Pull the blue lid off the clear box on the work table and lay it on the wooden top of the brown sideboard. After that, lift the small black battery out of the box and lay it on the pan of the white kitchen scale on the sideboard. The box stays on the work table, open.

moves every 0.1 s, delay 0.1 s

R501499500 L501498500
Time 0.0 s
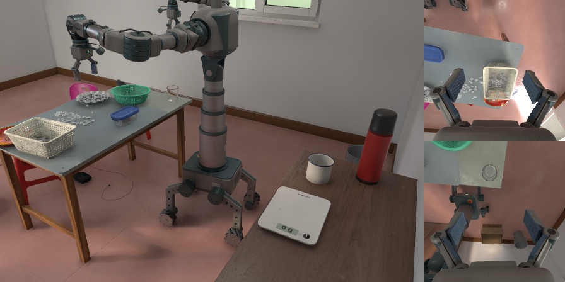C528 R447598794500600500538500593096e521555820 L372611597501600500462500407096e438568554

R501502500e496509501 L501501501e498503500
R501509500e493527504 L501508501e497513501
R501518501e492542504 L502517501e497524501
R501524501e491547504 L501524501e497529501
R501526500e491547503 L501526501e497529501
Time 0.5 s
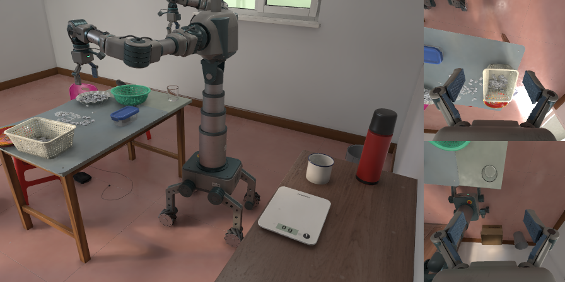C528 R446604794500600500538500593096e519566821 L372617597501600500462500407096e438573554

R501525500e491545502 L501524500500500500500e498528501
R502522500e491541502 L502520500e498526501
R502515500e490537501 L502514500e497524501
Re492526499 Le498514501
hold
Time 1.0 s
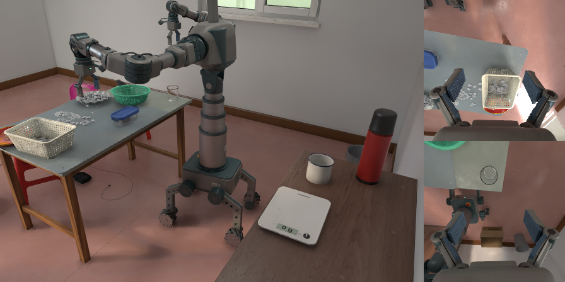C528 R446616794500600500538500593096e515589823 L372629597501600500462500407096e437588554

hold
hold
hold
R497505496497503499500e497500500 L501502509500504500460
R493511489495507498500e492498499 L503506519500510500460
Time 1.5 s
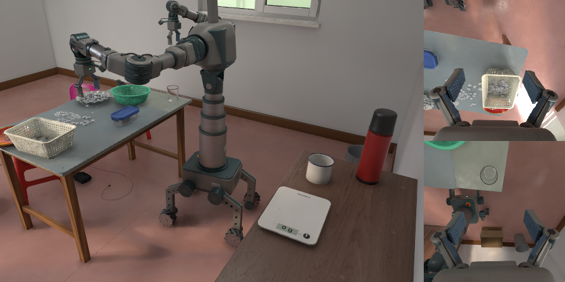C528 R446616794500600500539500592096e514591823 L372628598501600500462500408096e437589554

R488520479491512496500e485504498 L506514534500517500460
R482529470487518495500e481512497 L508520547500523501460
R479538464483521494500 L510524553500526501500
R478542461482522494500 L512525554500527500500
R478545458481522495500 L515528554500528500500
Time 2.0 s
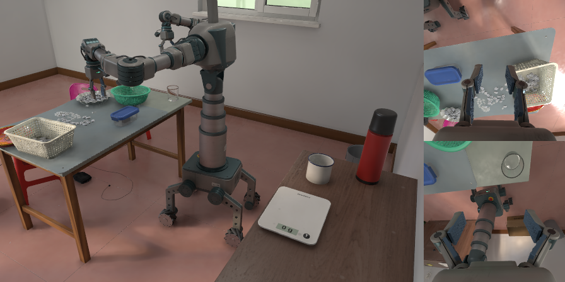C528 R437632779506597476565514575096e507596821 L376639620501600499429500429040e429592559

R477546457481522495500 L516529555501528500500
R478547457480522495500 L516530557501529500500
R479547457480522496500 L516530557500530500500
R480546458481522496500 L516528556500530501500e472519538
R481544459481522496500 L515526554501529501500e475518539
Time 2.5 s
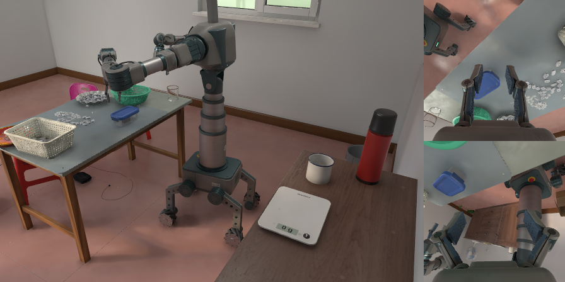C528 R424658755499582442590526535096e499612817 L384656650501600499403500477040e414603574

R481544459481522496500 L513524552501529500500e477518542
R481544459481522496500 L511523550501529500500
R480540461481522496500 L509520548501528501500
R480535464481523495500 L509519546501525501500
R481529468482523494500 L510519542501520501500
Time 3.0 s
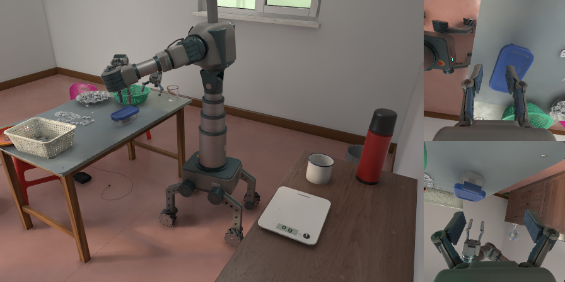C528 R413681733478558422597520488096e497632807 L390670678500600500405500531040e402612597

R482524473484522494500 L510519536500515500500
R482521479487520494500 L508514525500509500500
R483519486490516494500 L506509514
R487515492495509496500 L503503505501501501500
R491511497499504498500 L501500501
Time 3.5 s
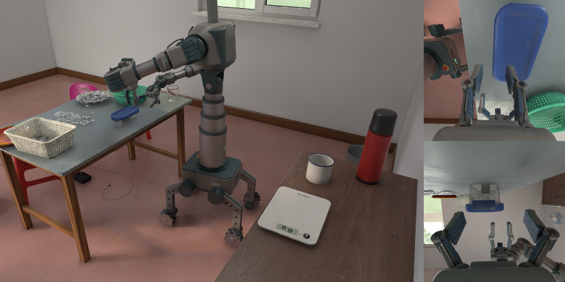C528 R403694722457542420588501453096e497648795 L394678693500600499413500550040e399619614

R495505500500502500500
hold
hold
hold
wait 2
R501497499 L501497499
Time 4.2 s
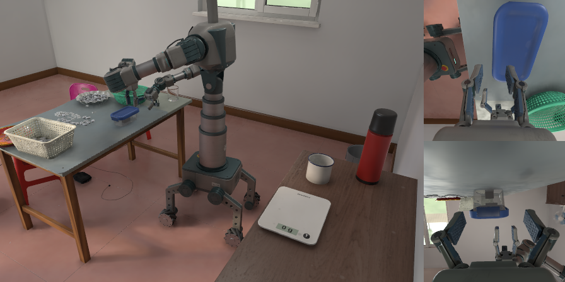C528 R401697722455542421587500451096e496650793 L394678693500600500413500550040e399619614

hold
hold
R501498500
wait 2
R497503497 L502503502
R492509493 L503509505
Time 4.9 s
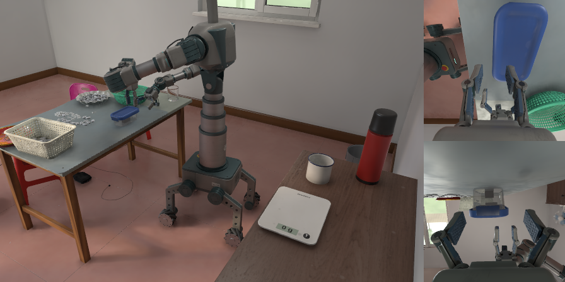C528 R401696721455542421587500451096e496650793 L394678693500600500413500550040e399619613

R486515488500500499500 L503514507
R482516484 L503515507
R483512480 L502514505
R486507479 L502512503
R488502479 L502509501
